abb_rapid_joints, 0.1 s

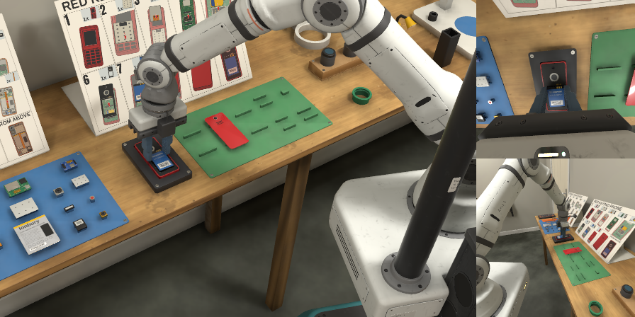R joints -63 43 89 3 47 40, 327 547 837, -3 5 -100, 35 -93 -5, 33. Torso joints 442. Camera -704 681 1886, 67 -20 -72, -23 -97 6
MoveAbsJ [-63.1,43.1,88.7,3.5,46.5,39.9], vmax, fine, tool0;
g_MoveTo 33.3;
Set_torso [442.0];

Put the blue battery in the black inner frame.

MoveAbsJ [-63.9,43.7,87.4,0.6,48.7,42.7], vmax, fine, tool0;
g_MoveTo 30.5;
